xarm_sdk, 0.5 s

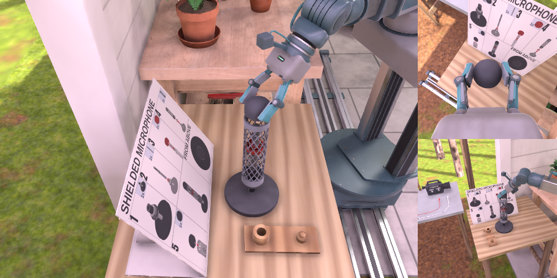R 738 348 318, 65 16 -74, 24 -97 0, 55. Camera 974 859 794, -17 -68 -71, -96 29 -4
arm.set_servo_cartesian([737.7, 347.6, 318.5, -179.8, -42.4, 13.8])
arm.set_gripper_position(491)

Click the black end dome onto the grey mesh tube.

arm.set_servo_cartesian([737.8, 347.6, 289.6, -179.2, -43.4, 13.3])
arm.set_gripper_position(410)
